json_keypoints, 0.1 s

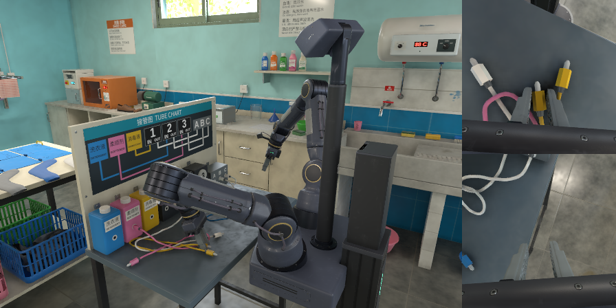R 418 -427 115, 33 14 -93, 39 -92 0, 30. L 349 172 15, -33 -12 -93, -34 94 0, 21. Base. Camera -293 976 691, 52 -80 -31, -84 -54 -1
{"right": {"points": [378.6, -443.8, 227.4, 408.0, -404.3, 115.1, 427.9, -450.7, 115.3]}, "left": {"points": [389.2, 186.6, 126.9, 342.0, 191.4, 14.8, 356.2, 152.6, 14.8]}, "base": [0.0, 0.0, 0.000]}

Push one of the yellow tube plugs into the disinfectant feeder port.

{"right": {"points": [378.8, -443.6, 227.5, 408.2, -404.1, 115.2, 428.0, -450.5, 115.4]}, "left": {"points": [395.8, 189.2, 125.8, 349.6, 194.2, 13.3, 363.7, 155.6, 13.3]}}
